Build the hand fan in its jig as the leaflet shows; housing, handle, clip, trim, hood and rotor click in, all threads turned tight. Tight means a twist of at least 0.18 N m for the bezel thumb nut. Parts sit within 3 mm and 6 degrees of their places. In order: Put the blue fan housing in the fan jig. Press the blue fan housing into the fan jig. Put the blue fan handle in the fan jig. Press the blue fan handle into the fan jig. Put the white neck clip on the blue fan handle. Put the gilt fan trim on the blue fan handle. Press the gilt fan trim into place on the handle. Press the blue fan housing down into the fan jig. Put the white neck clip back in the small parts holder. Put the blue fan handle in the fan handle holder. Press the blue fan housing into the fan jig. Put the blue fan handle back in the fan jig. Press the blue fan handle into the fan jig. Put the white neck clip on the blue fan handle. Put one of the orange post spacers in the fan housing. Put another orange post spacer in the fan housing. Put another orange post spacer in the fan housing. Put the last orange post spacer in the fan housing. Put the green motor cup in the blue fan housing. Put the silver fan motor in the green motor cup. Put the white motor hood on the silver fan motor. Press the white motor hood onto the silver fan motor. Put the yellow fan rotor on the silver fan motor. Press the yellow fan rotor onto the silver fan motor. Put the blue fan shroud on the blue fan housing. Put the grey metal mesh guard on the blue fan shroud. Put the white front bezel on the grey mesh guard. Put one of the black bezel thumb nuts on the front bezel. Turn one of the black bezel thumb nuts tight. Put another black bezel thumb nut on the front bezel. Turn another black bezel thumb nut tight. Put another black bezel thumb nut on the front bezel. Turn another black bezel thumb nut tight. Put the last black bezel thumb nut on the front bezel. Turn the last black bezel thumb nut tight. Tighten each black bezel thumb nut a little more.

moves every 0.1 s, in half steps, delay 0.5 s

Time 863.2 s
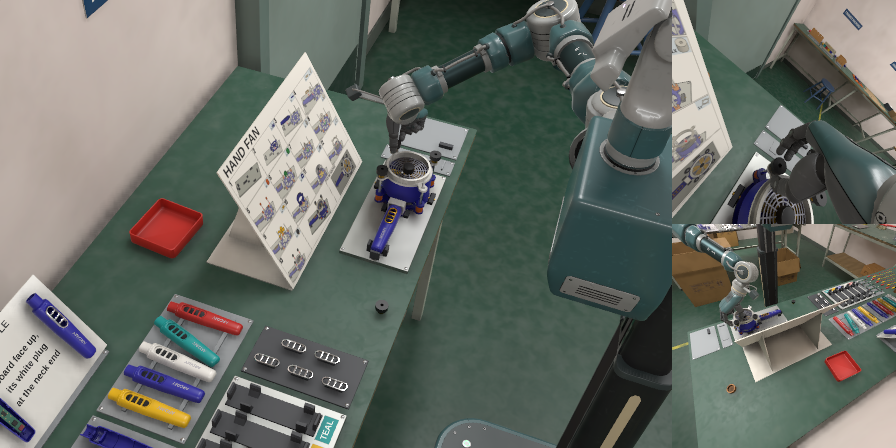C546 R549777583500600500523500597029t514525625i524569625m506568625r490541565l478539558e618697573

R503498499499422502500
R501498498499434502500
R498496499499438502500
R500498500500444500500
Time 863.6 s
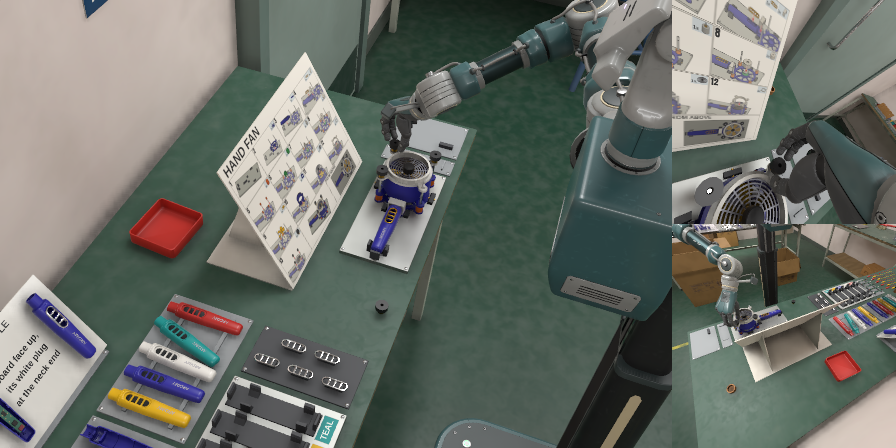C546 R549777583501600500450501586029t514525625i524569625m506568625r490540566l479540559e636693572

R500498500500446500500
R501498498500446500500
R501498498500446500500
R500498496500442500500
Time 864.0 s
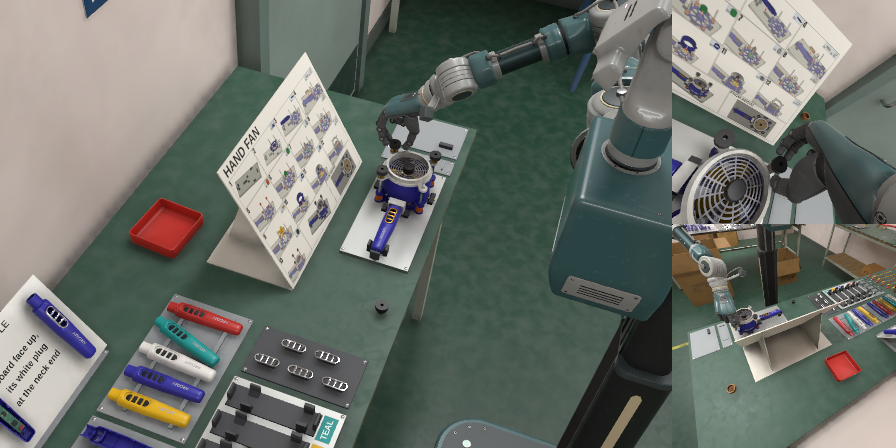C546 R549777582501600500410501543029t514525625i524569625m506568625r490540566l479540559e645691570

R500498496499438502500e470502509
R500498496499436502500
R499496497502422501500
R500500496500404500500
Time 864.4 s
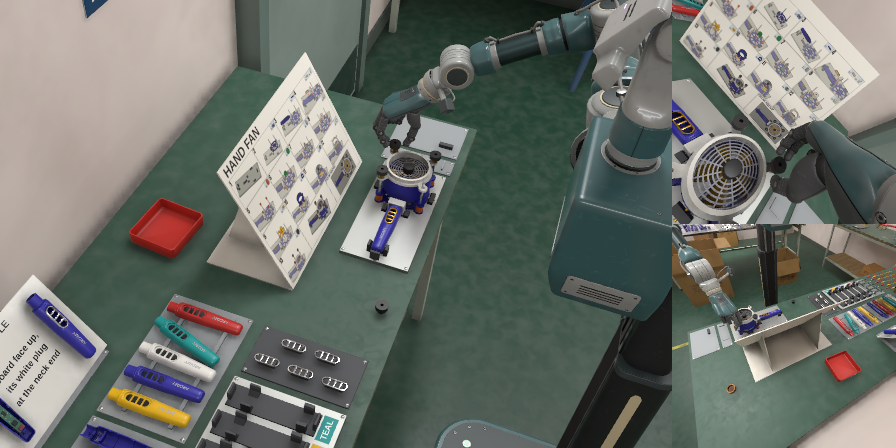C546 R549777583501600500400501506029t514525625i524569625m506568625r490540566l479540559e645691570

R498498495500394500500e407514509
R500498496500394500500
R499496497502394501500
R502500496500392500500
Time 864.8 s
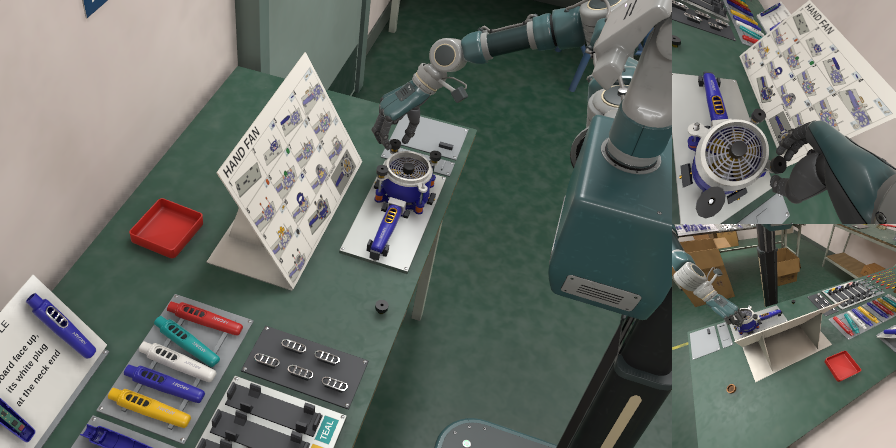C546 R549777584500600500407500464029t514525625i524569625m506568625r490540566l479540559e639692572

R502500496501392498500e402512485
R502500496503392499500
R502498496503398499500
R503498497503408497500e442498484
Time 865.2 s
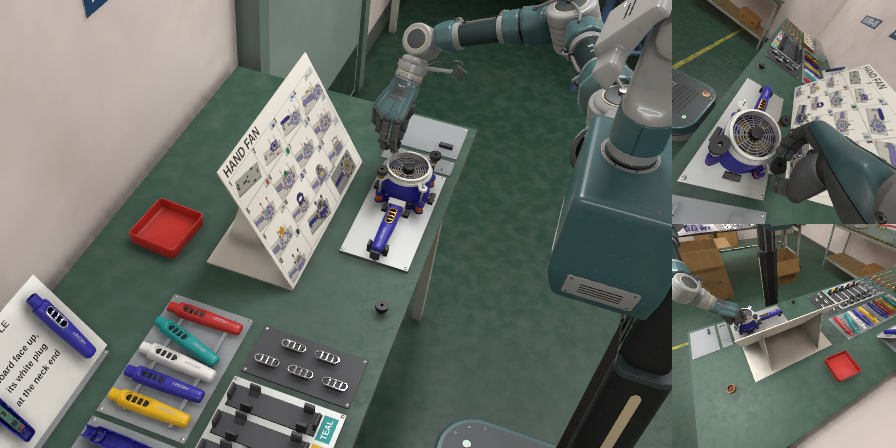C546 R549777583500600500452500412029t514525625i524569625m506568625r490540566l479540559e623695573

R503500499503428497500
R503502499503448499500
R503504499501472498500
hold
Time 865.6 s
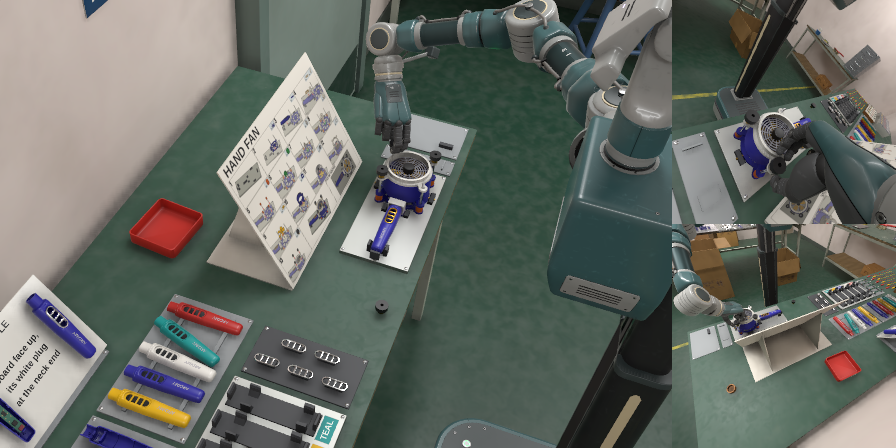C546 R548777583499600500526500404029t514525625i524569625m506568625r490540566l479540559e604698572

hold
hold
Rt501505500i500496500m500495500
Rt501506500
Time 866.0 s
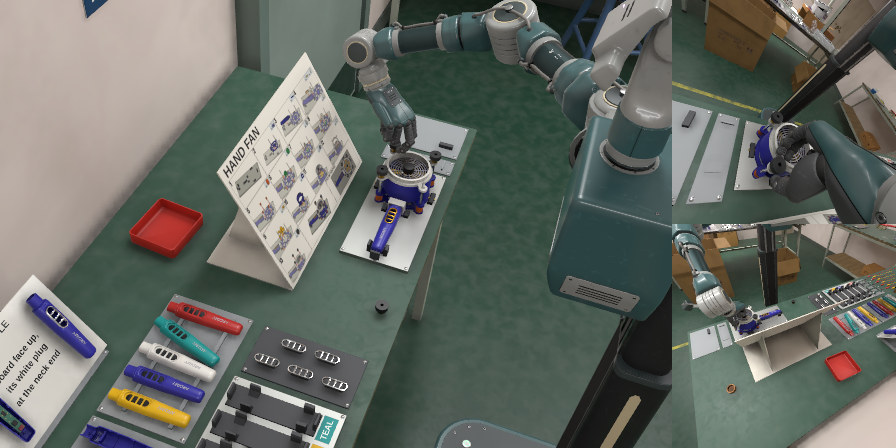C546 R548777583500600500572500430029t514525625i524569625m506568625r490540566l479540559e596697569

Rt500506500i500496500m500495500
Rt500502500i500496500m500495500
Rt500499500i500496501m500499500
Rt500505499i499499500m500498499
Rt501512497i499498499m500496498r500501498l500500499
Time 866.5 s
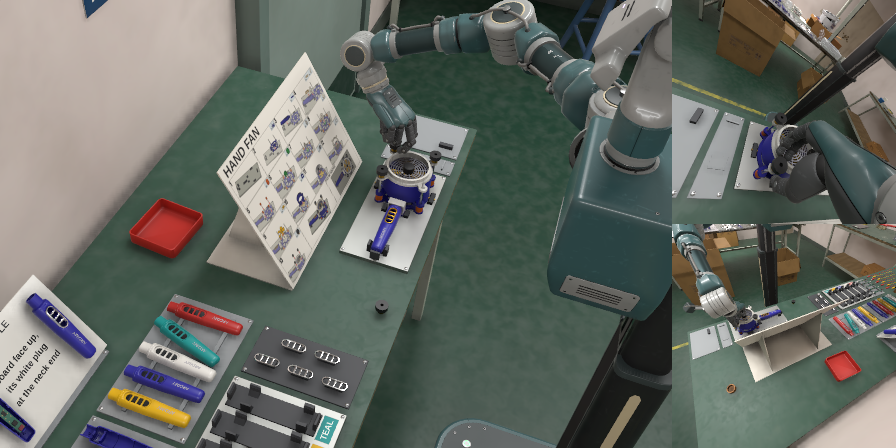C546 R549778583500600500575500434027t515526625i524568625m506567625r490540566l479540559e595697569

Rt501514496i499497498m500495497r500500497l500500497
R502498496500504500500t501511497m500495498r500500497
R503498497500518500500t501511497i499494498m500494498r500500497l501500498
R503498497499540502500m500493498r500500497l501501498
R503498497501564503500t502512497r500500497l501501498e522504509
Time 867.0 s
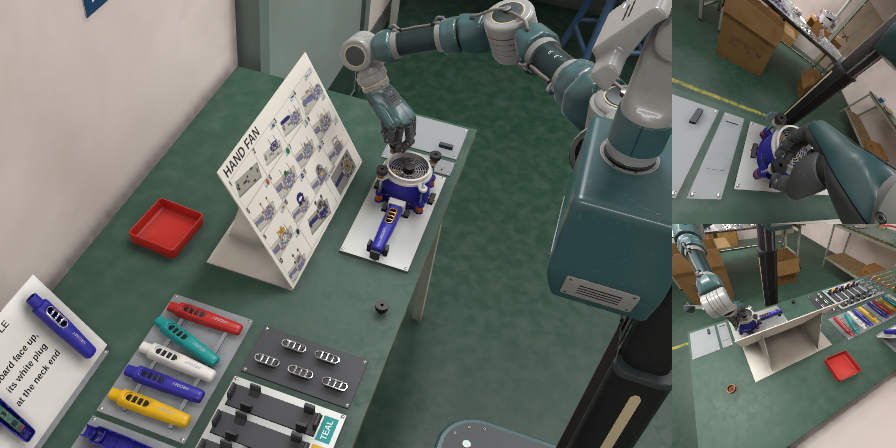C546 R549777583500600500575500433020t515528625i524564626m506563626r490540566l479540559e595697569

R503498497500582500500r500500497l500500498
R501498498500596500500t502514496r500500497l500500498
R503498499500604500500t502516495i499494498m499493497l500500498
R503498497499608502500r500501498l500501498e587490515
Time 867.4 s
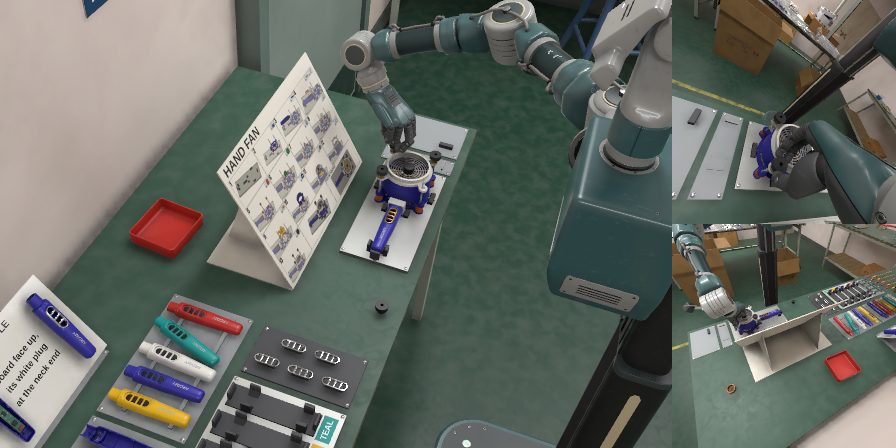C546 R548778583500600500571500430018t515531624i524564625m506563625r490540562l479540556e596698569

R503498497499608502500m499492497
R502498496500606500500l500501499
R502498496502606501500i499493498r499501499
R502498496502608501500
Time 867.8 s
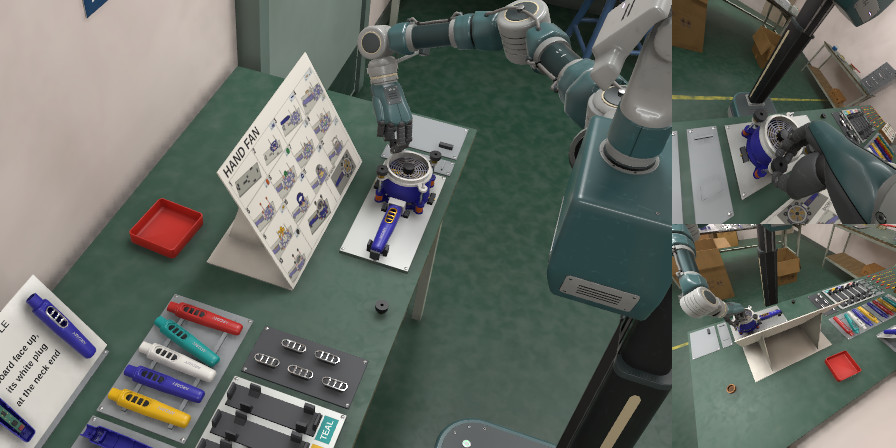C546 R549778583500600500524500403018t515531624i524564625m507563625r490540559l479540553e604698571

R503496497501600503500
R502498496499584502500t502515496r500502499
R501498498499570502500
R501498498500562500500
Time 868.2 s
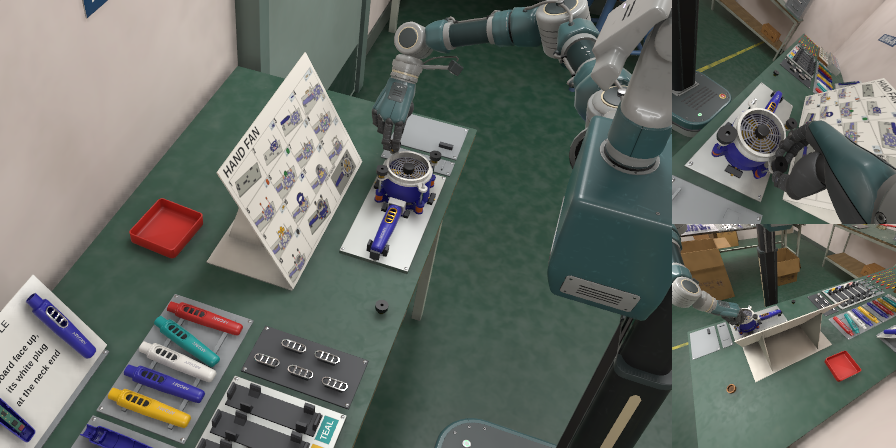C546 R549778583501600500450500413017t515531624i524564625m506563625r491541557l479541552e623696573

R502498496502558501500
R502498496502554501500
R502498496500552500500
R502498496500552500500
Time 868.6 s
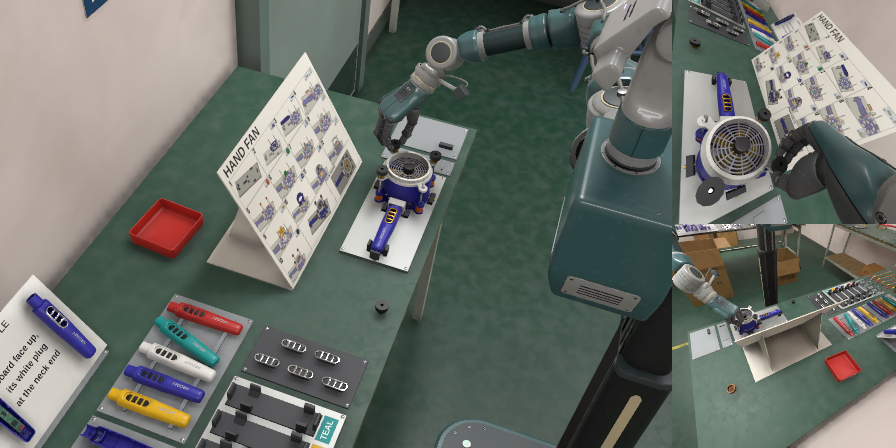C546 R549778583500600500406501465017t515531624i524564625m506563625r490542556l478542551e640692572

R502498496500554500500
R502498496500560500500
R499498497500564500500
R499498497501570503500
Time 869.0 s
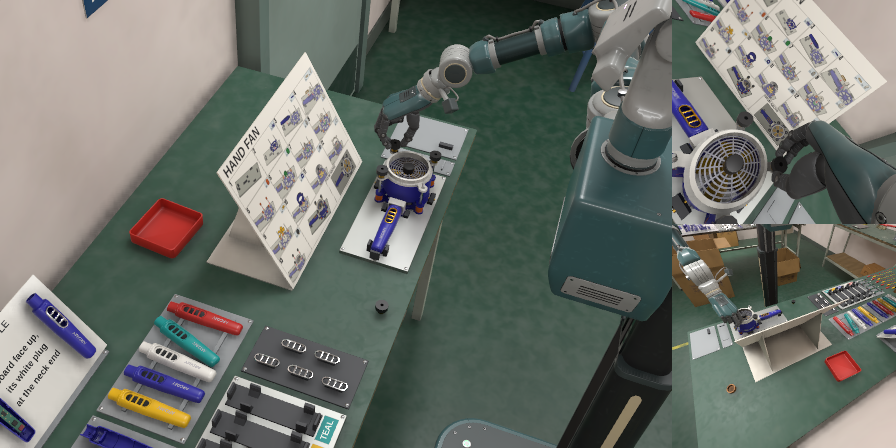C546 R549778583500600501400500506017t515531625i524564625m506562625r490543556l478542551e645691570

R501498498501584503500e456504512
R499498497500598500500
R499496497500606500500
R501498498500608500500
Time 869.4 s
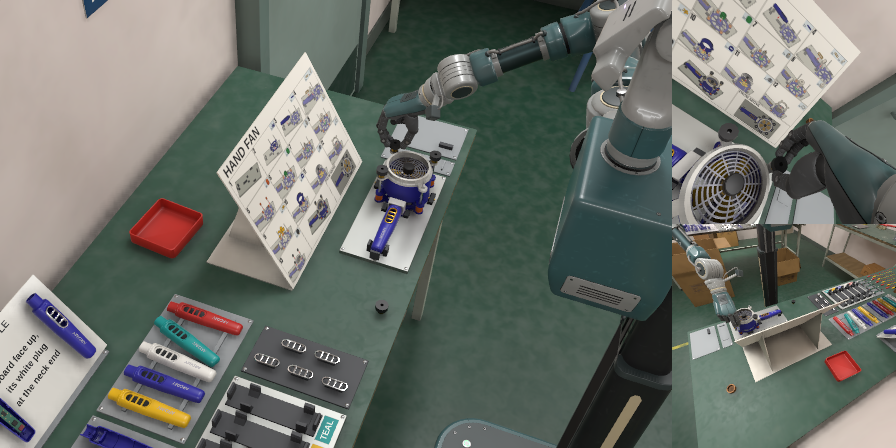C546 R549778583501600500410501543017t515531624i524564625m506563626r490543556l478542551e645691570

R501498498500608500500e405516504
R501498498500606500500
R501496498501600498500
R501498498498588499500
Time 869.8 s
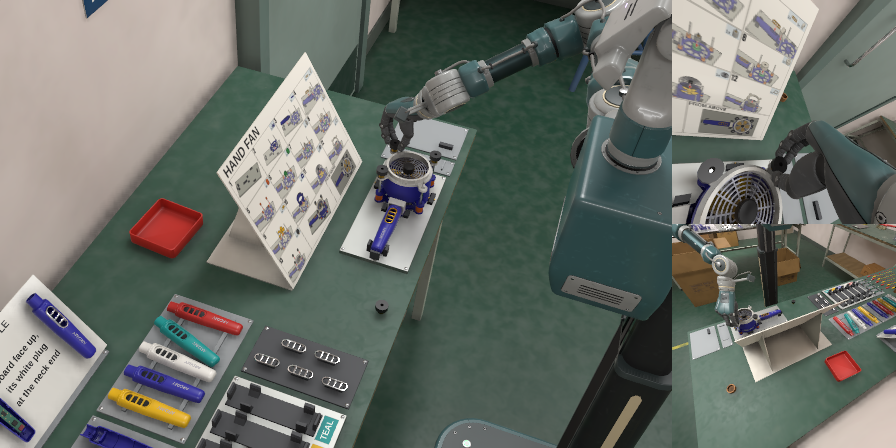C546 R549778583500600500448500585017t515531625i524564625m506562625r490543556l478542551e636693572

R501498498498564499500
R501496498500542500500e467502495
R501496498500522500500
hold
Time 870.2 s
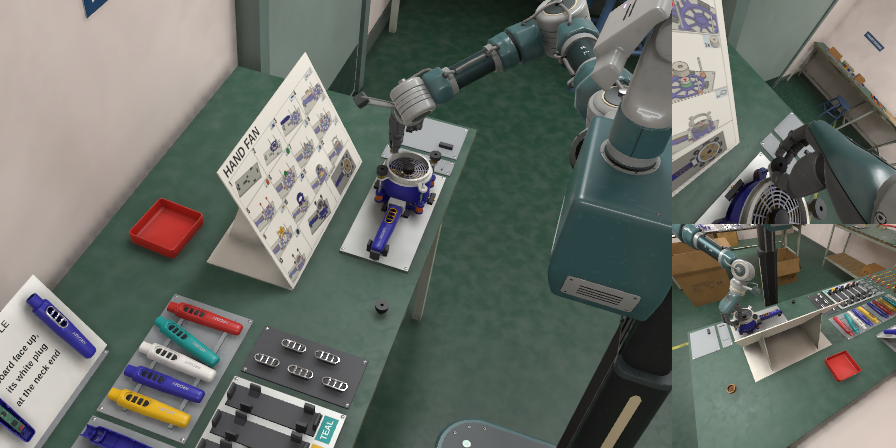C546 R549778582499600500521500598017t515531625i524564625m506562625r490543556l478542551e618696573

hold
Rt501510497i499496499m500495498
Rt500502500i500499500m500499500
Rt500499500i500501500m500501500
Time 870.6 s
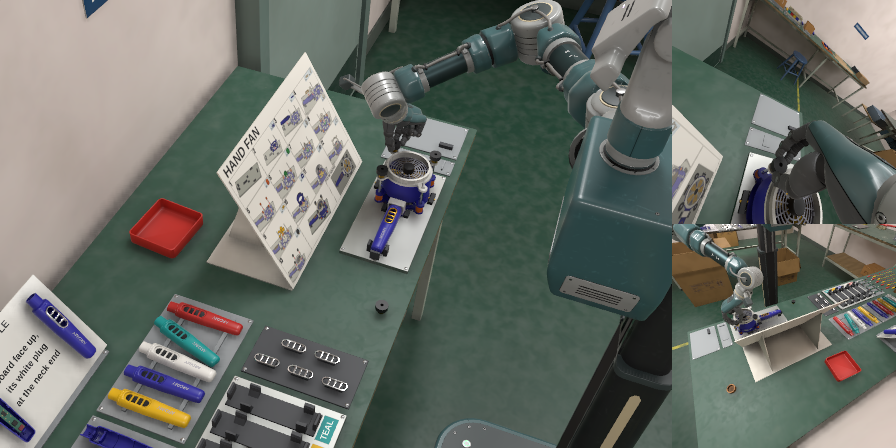C546 R549778582500600500564500577017t514531625i524564625m506562625r490543556l478542551e608699572

Rt500499500i500501500m500502500
Rt500499500i500502500m500502500
Rt500498500i500503500m500503500
Rt500496500i500504500m500504500
Ri500501500
Rt501498499r500498504l500499501
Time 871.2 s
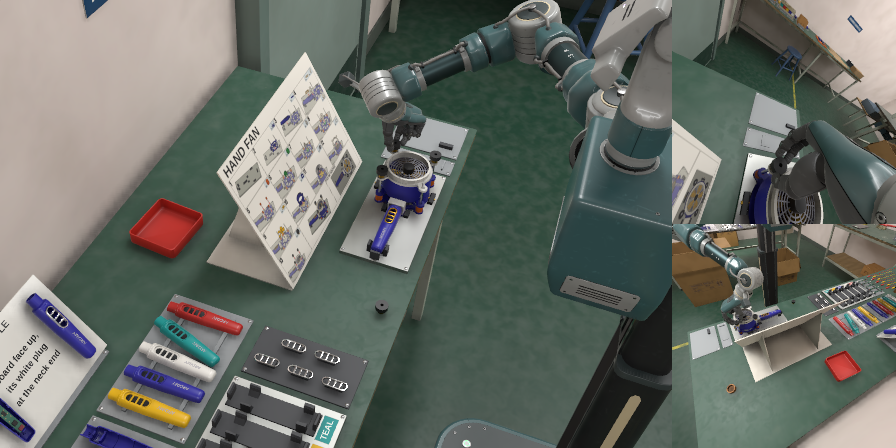C546 R549777583500600500566500575021t514528625i524565625m506564626r490543556l478542551e608698572

Rl500498505
R502498496500496500500i500501500r500498507l500499504
R502496496500482500500t500501500i500501500m501500499r500500504l500499503
R503494499500464500500r500500504l500500502
R503496499500438500500r500500502
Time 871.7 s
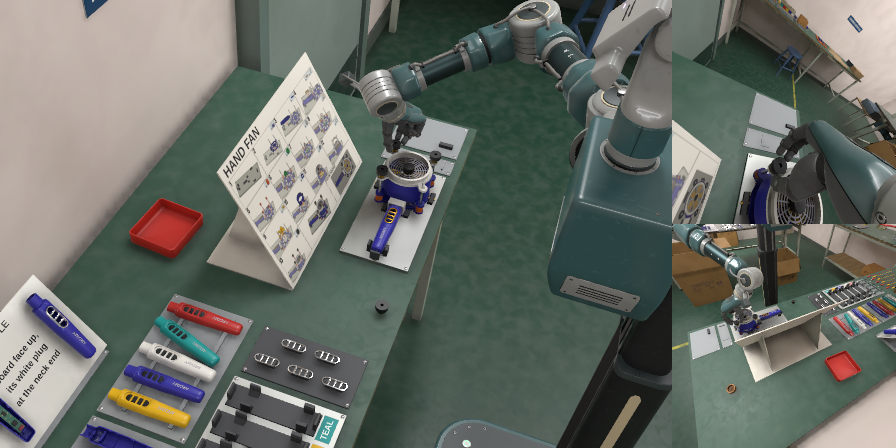C546 R549777583500600500566500575028t514525625i524568625m506568626r490543556l478542551e608698572

R501498498500418500500r500500502l501500502
R501498498502404501500r500500502
R503498499502398501500l500500502
R503498497500394500500r500499501l500500502
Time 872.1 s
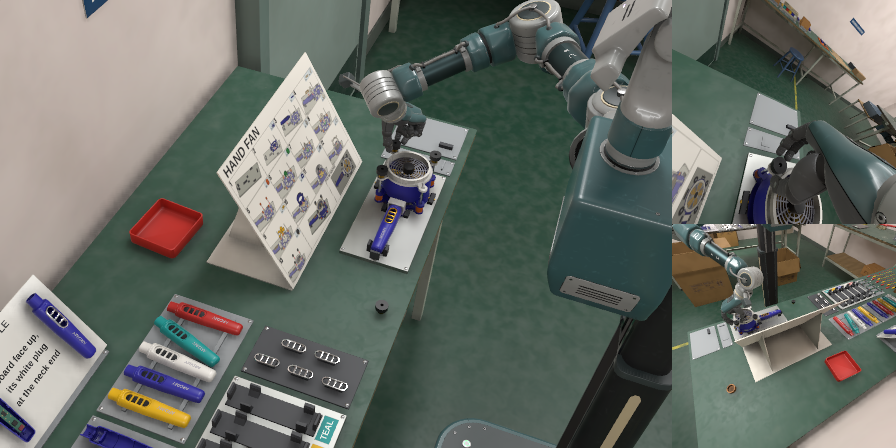C546 R549777582500600500563500578029t515525624i524568625m506568626r490541562l478540555e609698572

R502498496500394500500
R501500498500394500500
R501500498500398500500
R502498501499414502500
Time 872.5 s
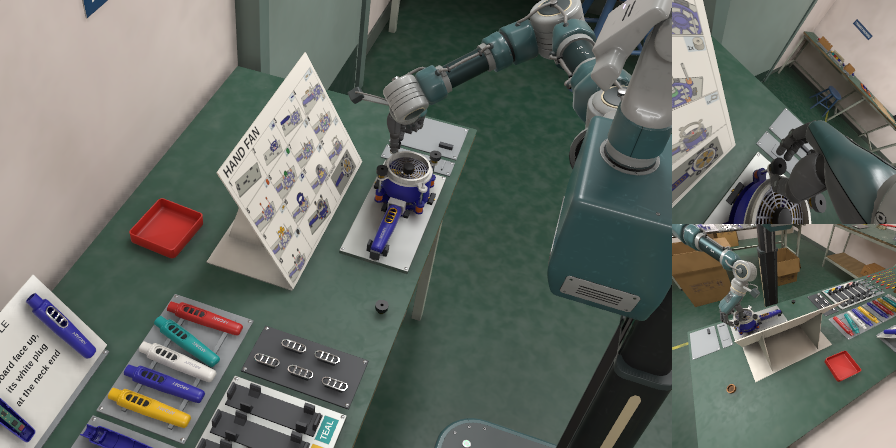C546 R549777583500600500514500599028t515525624i524568625m507568625r490541565l479540558e620696573

R500498500499428502500
R500498500499436502500
R501498498499442502500
R500496500499446502500
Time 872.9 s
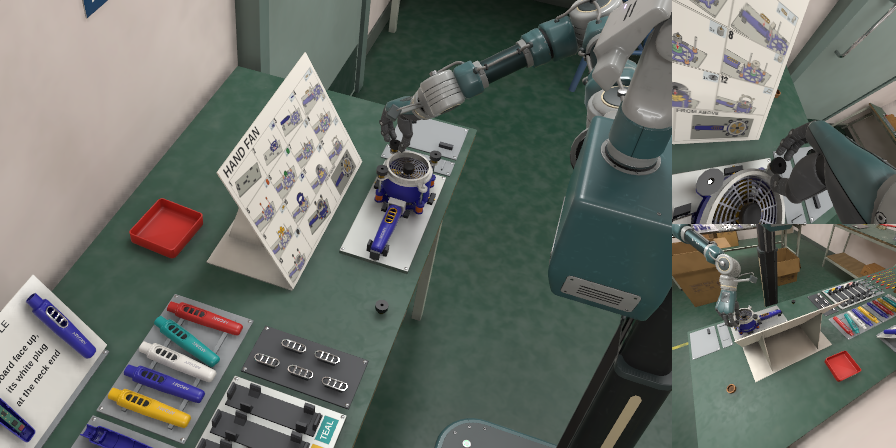C546 R549777582501600500442501581028t515526624i524568625m507568625r490540566l478540560e638693572

R500498500500448500500
R499498497502448501500
R500498496500446500500
R502498496500440500500
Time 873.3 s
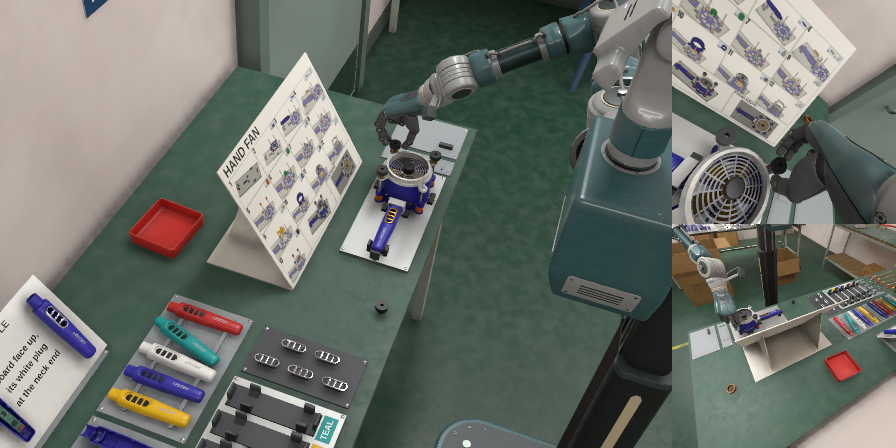C546 R549777583501600500408501538028t515526624i524568625m507568625r490540566l478540560e645691570

R502498496500436500500e468502510
R500498496500430500500
R497496497500416500500
R500500496500402500500
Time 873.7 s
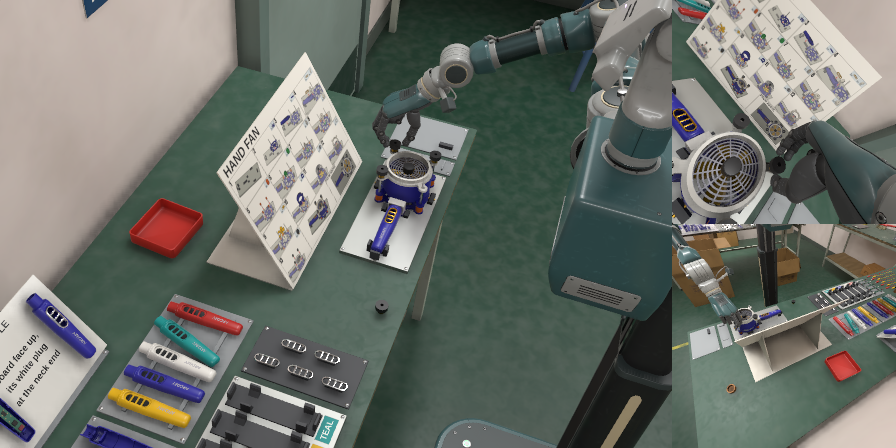C546 R549777583500600500400500502028t515526624i524568625m507568625r490540566l478540560e645691570

R500498496499394502500e406514506
R500498496500392500500
R500496496500392500500
R502500496501392498500
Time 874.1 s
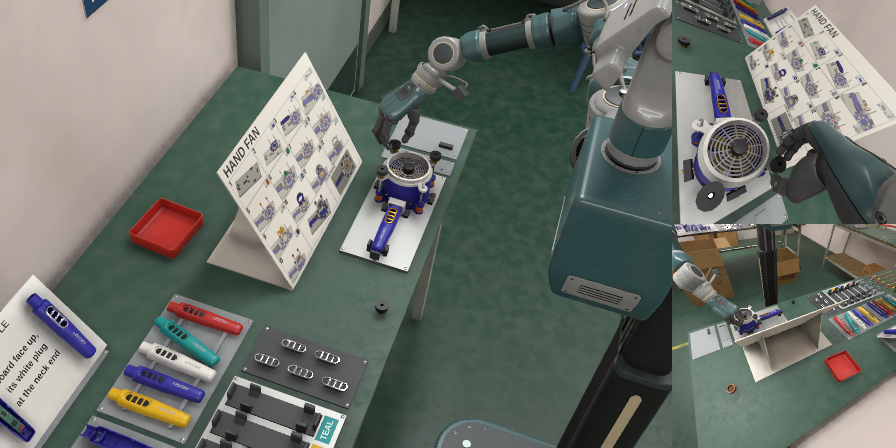C546 R549777584501600500409501459028t515526624i524568625m507568625r490540566l478540560e638692572

R503500497503392499500e401510487
R502500496503396499500
R502498496503402499500
R503498497503414499500
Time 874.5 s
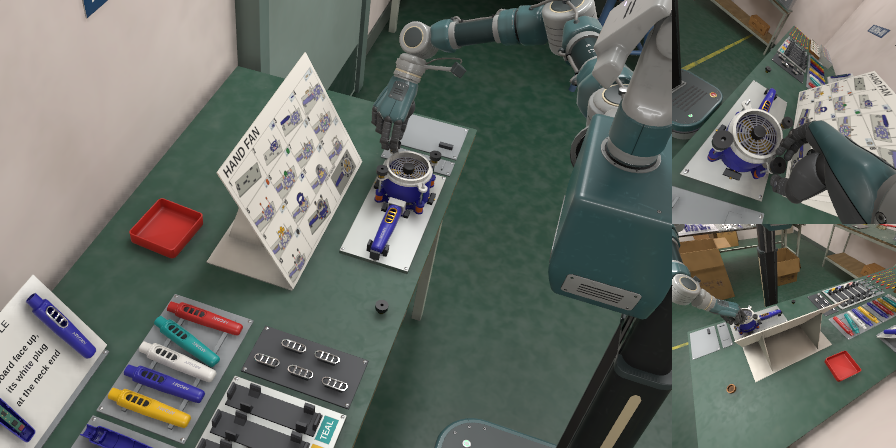C546 R549777583500600500459500409028t515526624i524568625m507568625r490540566l478540560e621695573

R503502499503436499500e461496490
R503504499501458498500
R501502498501480498500
hold
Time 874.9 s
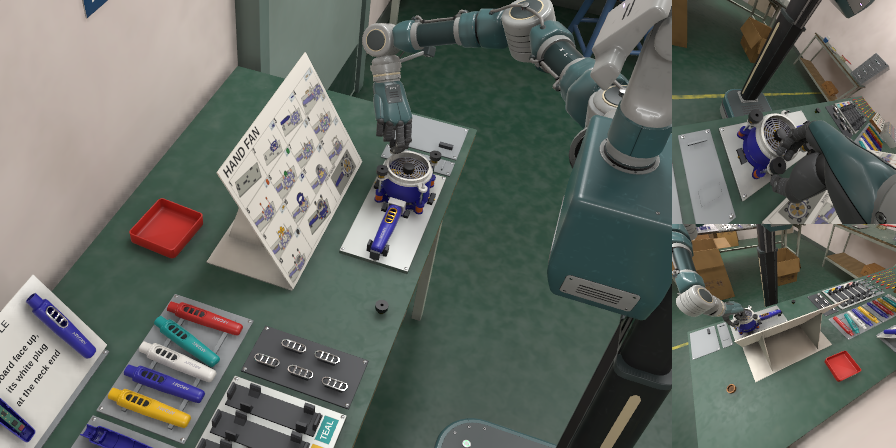C546 R548777583499600500533500406028t515526624i524568625m507568625r490540566l478540560e603697571

hold
hold
hold
Rt500504500i500497500m500497500
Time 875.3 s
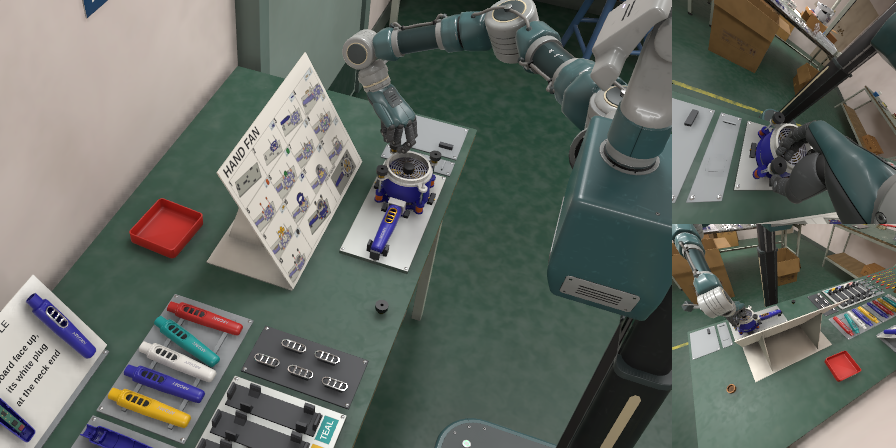C546 R549777583500600500573500432028t515526624i524568625m507568625r490540566l478540560e595696569

Rt500505500i500496500m500496500
Ri500496500m500496500
Rt500502500i500496500m500496500
Rt500499500i500498500m500496500
Rt500501500i499500500m499500500
Rt501507498i499498499m500499499r500500499l500500499
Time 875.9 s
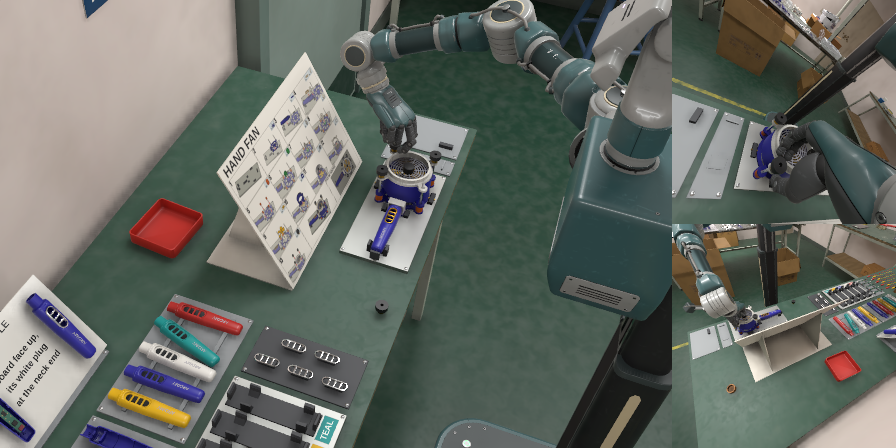C546 R549778583500600500575500434027t515526624i524568625m507568625r490540566l478540560e595696569

Rt502513496i499495498m500497498r500500497l500500497
R501498498500504500500t502515496i499493498m500494498l501500497
R503498497500518500500r500500497
R503498497502536501500r500500497l501501498
R503498497502560501500l500500498
R503498499499582502500r500500497l500500498
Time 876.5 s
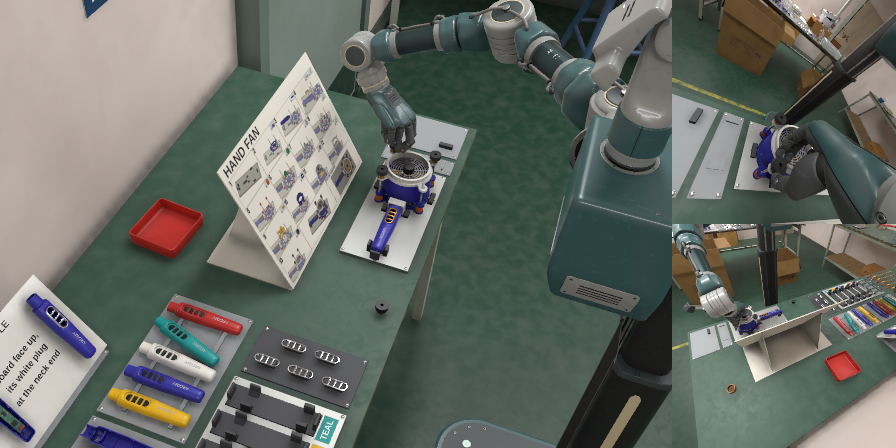C546 R549778583500600500575500433020t515529625i523564625m506564625r490540566l478540559e595696569

R503498499499596502500r500500497l500500498e557502513
R503498499500604500500
R503498497500608500500r500501498l500501498
R503498497499608502500e593486511
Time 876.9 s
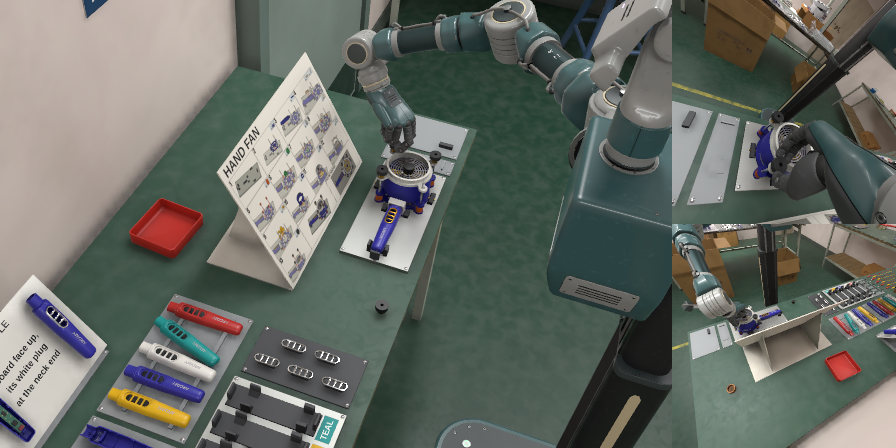C546 R549778583500600500566500425018t514531624i523564625m506563625r490540562l479540556e596697570

R503498497499608502500
R502498496501608503500r499501499l500501498
R502498496502608501500
R502496496499602502500
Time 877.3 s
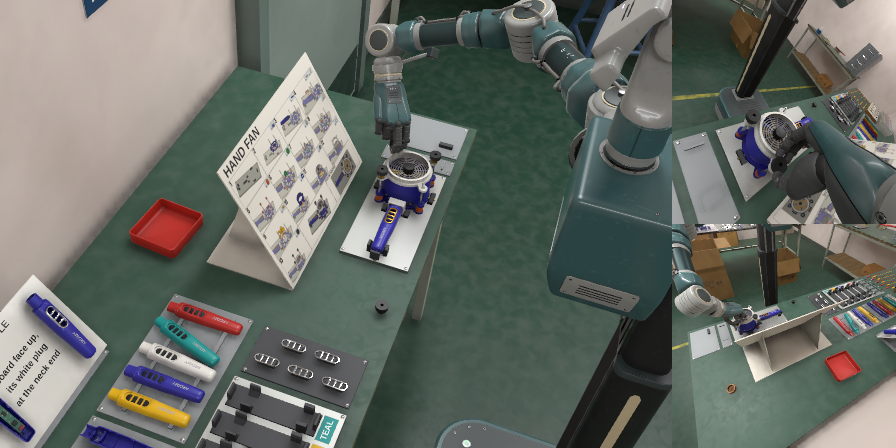C546 R549778583500600500507500400018t514531624i523564625m506563625r490540559l479540553e608697572

R502498496499586502500m500494497r500501499
R502498496502570501500
R502498496502560501500
R502498496502556501500
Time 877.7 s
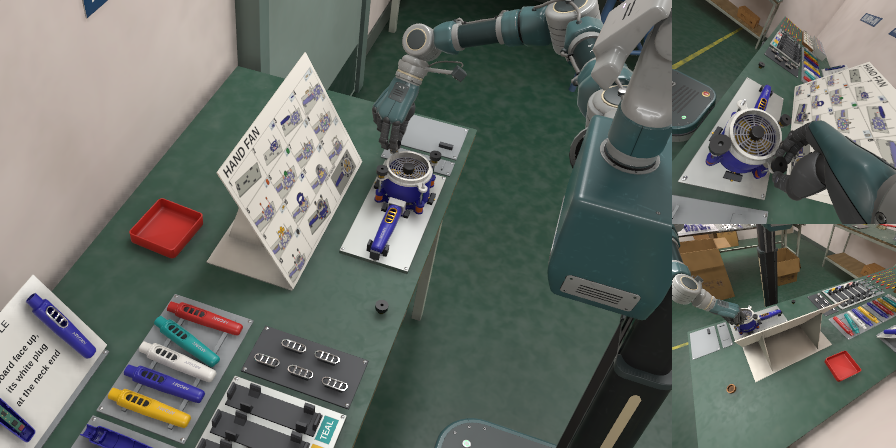C546 R549778583501600500436500423018t514531624i523564625m506563625r490541557l478541552e628694573

R502498496500554500500
R502498496500552500500
R502498496500550500500
R502496496500546500500
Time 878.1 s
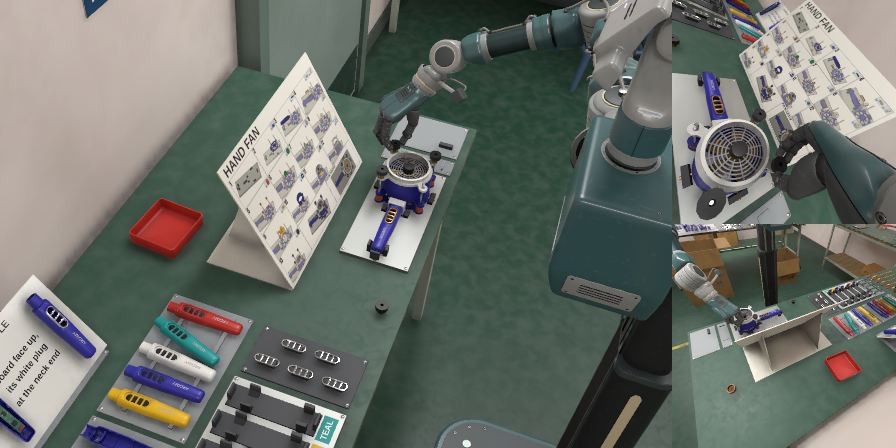C546 R549778583501600500403501476018t514531624i524564625m507563625r490542556l478542551e641692571

R499496497501538503500
R499496497501522503500
hold
R501498498500502500500
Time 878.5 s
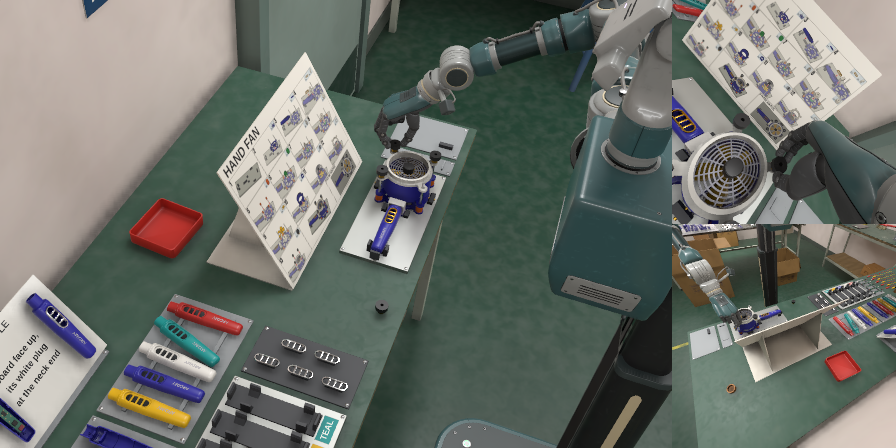C546 R549778583501600500401501513018t514531624i524564625m507563625r490542556l478542551e645691570

hold
hold
Rt503509498i499495499m499495499r500501500
Rt501503500i500499500m500499500r500501500
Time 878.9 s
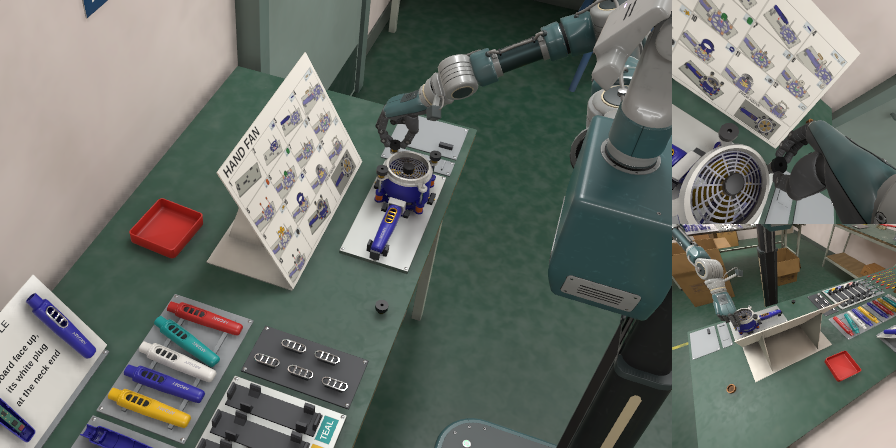C546 R549778583500600500407500538018t513531624i524564625m507563625r490542556l478542551e645691570

Rt500499500i500501500m500501500r500499500
R501498498t500499500i500502500m500502500r500499500
Rt500499500i500502500m500502500
Rt500498500i500503500m500503500
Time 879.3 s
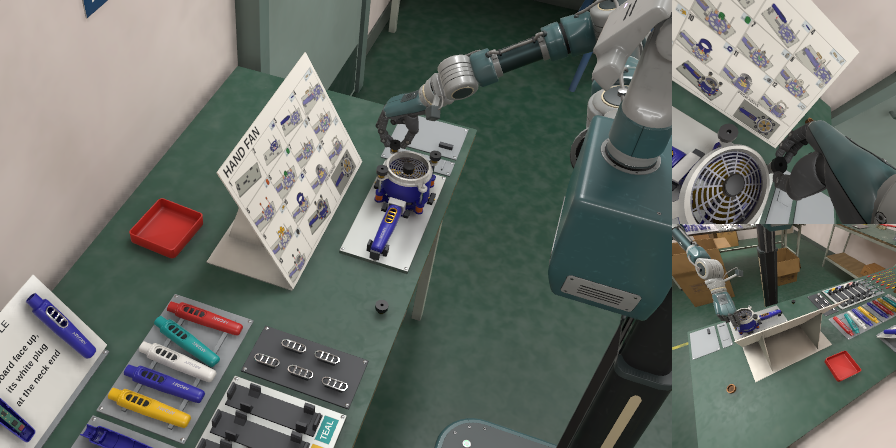C546 R549778583500600500408500539018t513531624i524564625m507563625r490542556l478542551e645691570

Rt500498500i500502500
Ri500501500
Rt501498500r500500503l500498503
Rr500499504l500499503
R502498496500496500500t501499500r500499508l501498506
R502498496500484500500m500501500l501499503
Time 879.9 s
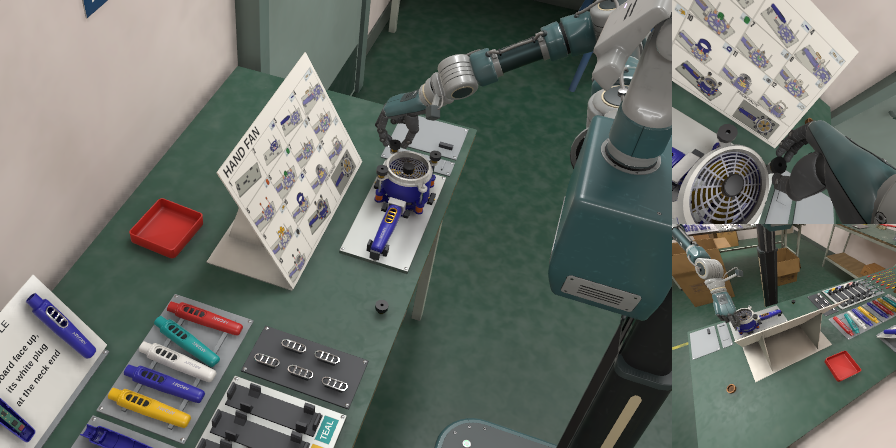C546 R549777583500600500408500539023t513528625i524567625m507566625r490542556l478542550e645691570

R501496498501470498500t501500500l500500502
R501496498501458498500i500501500r500500502l500500502
R501498498500452500500
R501498498499450502500r500500501
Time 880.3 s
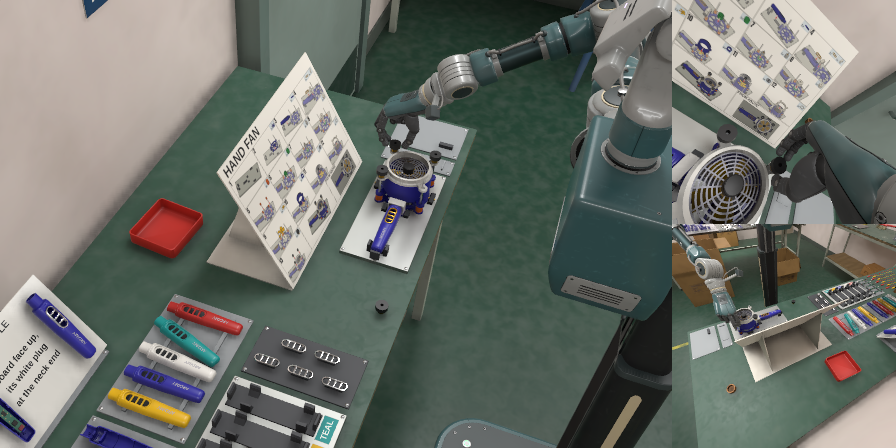C546 R549777583500600500408500539027t514526625i524568625m507568625r490541559l478540553e645691570

R501498498500446500500l500500502
R500498496500442500500
R500498496500440500500
R500498496499436502500e461504510
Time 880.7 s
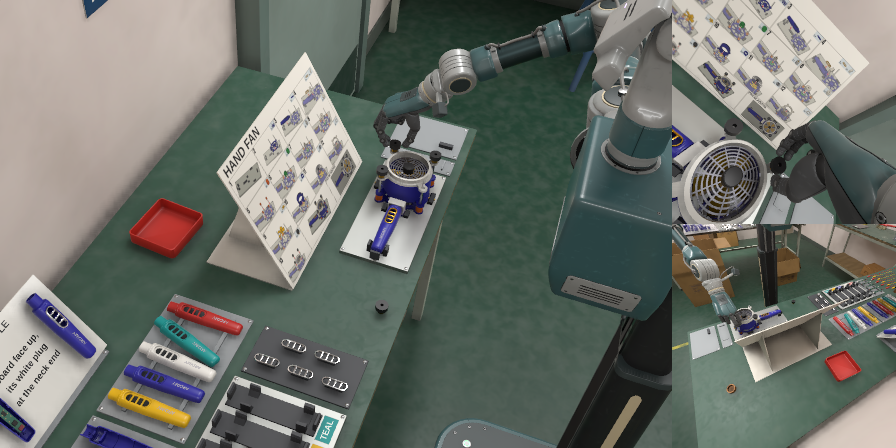C546 R549777583501600500402501521028t515526625i524568625m507568625r490540565l478540556e645691570

R500498496499428502500
R497496497501424503500
R500500496502438501500
R502502496500460500500
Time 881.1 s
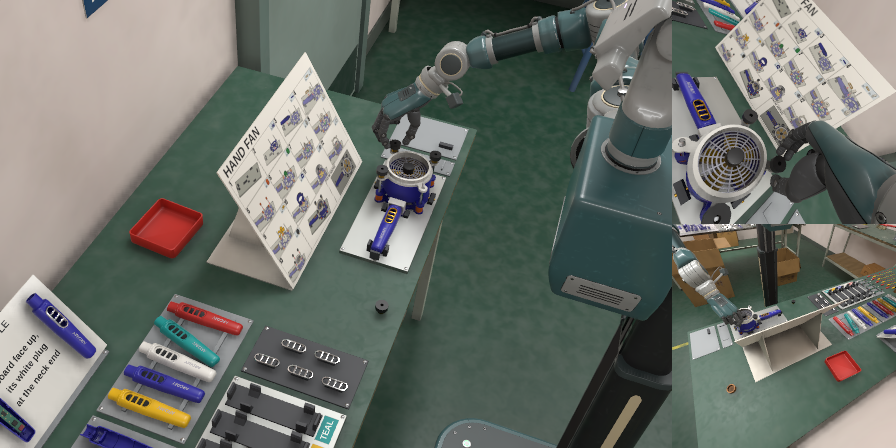C546 R549777584501600500401501484028t515526625i524569625m507569625r490540566l478539559e642692571

R503504497500480500500
hold
R501500498
R501500498
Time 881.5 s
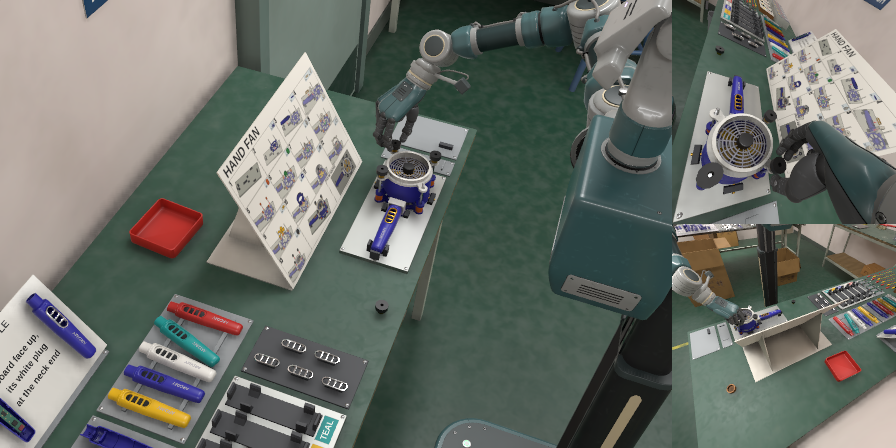C546 R549777583500600500421500439028t515526625i524569625m507569625r490540566l478539559e633693573

hold
hold
hold
Rt500505500i500496500m500496500
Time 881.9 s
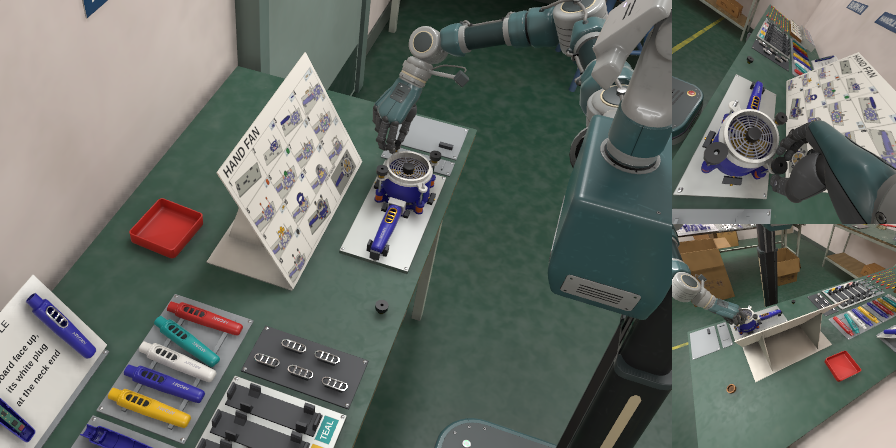C546 R549778583499600500434499425028t515526625i524569625m507569625r490540566l478539559e629695573

Rt500506500i500495500m500495500
R502500496i500495500m500495500
Rt500500499i500499500m500495500
Rt500503499i500498499m500499499
Rt501512497i499495498m499497498r500500499l501500499
Rt502518495i499492498m499494497r500500497l501500497
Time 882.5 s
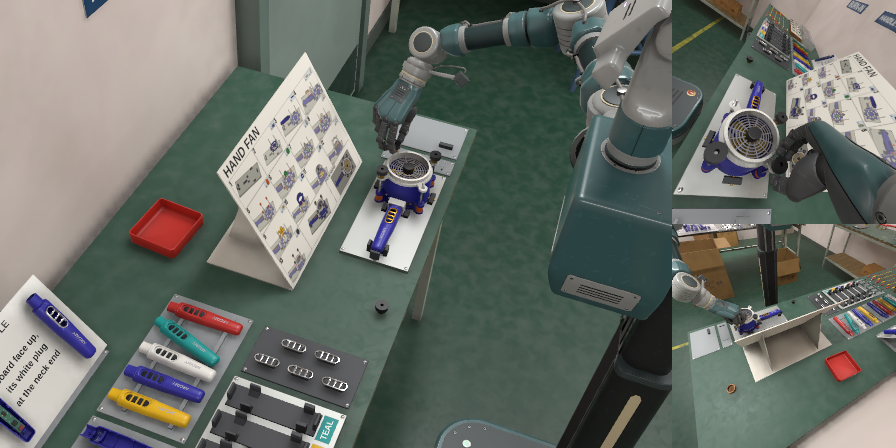C546 R549778583500600500434500425024t515528625i524567626m507567625r490540566l478539559e629695573

hold
Ri499492498r500500497l501500497
Rr500500497l501500498
Ri498491498m500494498l500500498
Rt502516495r500500497l500500498
